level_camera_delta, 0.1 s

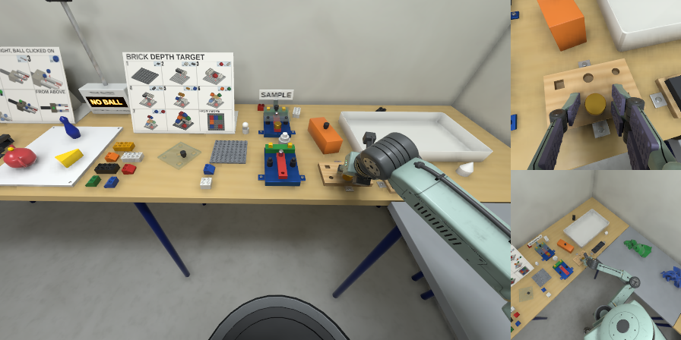R 290 439 438, 17 78 61, 96 0 -27, 44. Base. Camera 484, 0 70 71, 100 0 0

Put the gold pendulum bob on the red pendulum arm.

R500500500500500500475 B500500500
